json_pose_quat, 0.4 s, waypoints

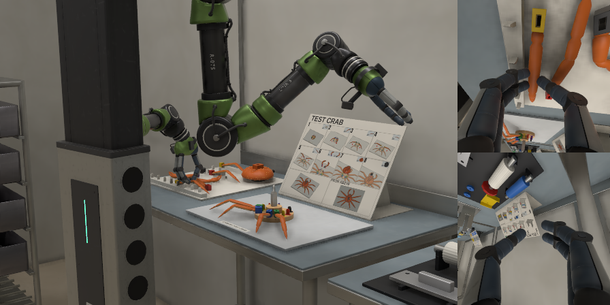R 314 -603 1229, 46 -54 -71, 72 70 -6, 25, tips 0 -21 145, 12 20 147, -12 21 147. L 443 309 924, -9 -23 -97, 99 -14 -6, 10, tips 0 13 144, 12 -14 146, -12 -13 146. Base. Camera -1042 -1391 1436, 69 70 -18, 71 -71 -2
{"right": {"position": [0.314, -0.603, 1.229], "rotation": [0.341, 0.348, 0.856, -0.176], "gripper": 0.025, "thumb": [0.000, -0.021, 0.145], "index": [0.012, 0.020, 0.147], "middle": [-0.012, 0.021, 0.147]}, "left": {"position": [0.443, 0.309, 0.924], "rotation": [0.057, 0.748, 0.652, -0.110], "gripper": 0.010, "thumb": [0.000, 0.013, 0.144], "index": [0.012, -0.014, 0.146], "middle": [-0.012, -0.013, 0.146]}, "base": [0.000, 0.000, 0.000]}

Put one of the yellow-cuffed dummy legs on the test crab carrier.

{"right": {"index": [0.012, 0.021, 0.147]}, "left": {"position": [0.443, 0.306, 0.981], "rotation": [0.073, 0.762, 0.642, -0.034], "gripper": 0.000, "thumb": [0.000, -0.006, 0.135], "index": [0.012, 0.002, 0.139], "middle": [-0.012, 0.002, 0.140]}}
